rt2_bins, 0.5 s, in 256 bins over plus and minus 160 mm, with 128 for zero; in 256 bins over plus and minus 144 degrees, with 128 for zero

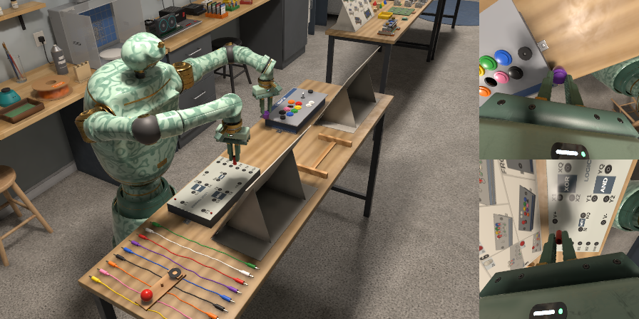R 545 -11 157, -1 1 -100, -96 -28 0, 13. L 415 430 108, -1 -1 -100, -57 -82 2, 23. Base. Camera 1314 -1071 1035, -48 68 -56, 83 55 -5

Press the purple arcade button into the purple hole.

0 128 128 128 128 128 128 254 147 229 141 128 128 128 255 128 128 128
